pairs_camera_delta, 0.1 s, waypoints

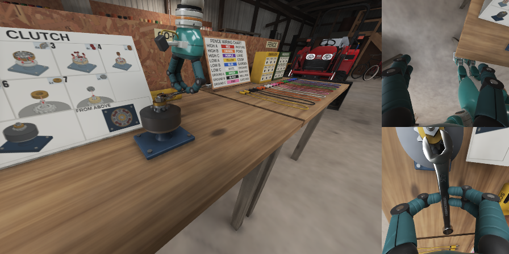R -18 -104 372, -8 81 58, -70 -46 54, 11, tips 0 -16 130, 12 12 131, -12 13 131. L -489 -131 -203, 0 87 50, 70 -36 62, 126, tips 0 75 145, 12 -74 147, -12 -74 147. Base. Head -46 30. Camera 212, 0 -87 -50

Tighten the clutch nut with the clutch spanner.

R: position x=-3 y=+1 z=-4 rotation rx=+0.1 ry=-0.1 rz=+0.0 grip=-11 thumb thumb_x=+0 thumb_y=+12 thumb_z=-7 index index_x=+0 index_y=-11 index_z=-6 middle middle_x=+0 middle_y=-12 middle_z=-8 | L: position x=+0 y=+1 z=+1 rotation rx=-0.1 ry=-0.1 rz=+0.0 | base forward=+0 left=+0 turn_left=+0.0 | head pan=+0.5 tilt=-0.2
